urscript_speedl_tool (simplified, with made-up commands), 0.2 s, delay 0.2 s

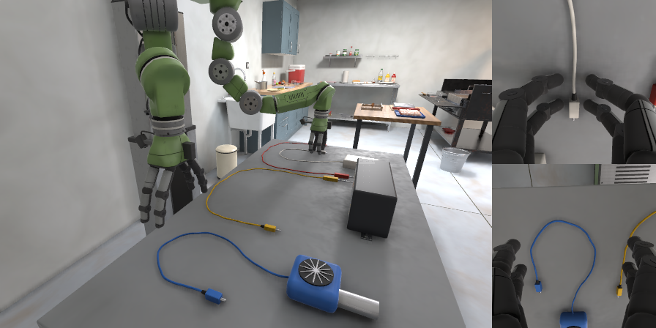R -147 271 466, 0 100 0, 42 0 91, 126, tips 18 -74 147, 18 74 147, -18 74 147, -18 -74 147. L 325 363 1081, 0 100 0, 51 0 86, 26, tips 18 21 146, 18 -21 146, -18 -21 146, -18 21 146. Base. Camera 378, 0 37 93, 100 0 0

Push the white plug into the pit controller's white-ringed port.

right: speedl(in_tool([0.000, 0.000, 0.000, 0.00, 0.00, 0.00]), a=5)
right: rq_move(0)
right: set_thumb([0.000, 0.000, 0.000])
right: set_index([0.000, 0.000, 0.000])
right: set_middle([0.000, 0.000, 0.000])
right: set_ring([0.000, 0.000, 0.000])
left: speedl(in_tool([0.000, 0.000, 0.000, 0.00, 0.00, 0.00]), a=5)
left: rq_move(229)
left: set_thumb([0.000, -0.012, 0.000])
left: set_index([0.000, 0.010, 0.000])
left: set_middle([0.000, 0.010, 0.000])
left: set_ring([0.000, -0.012, 0.000])
set_base([0.000, 0.000, 0.00])
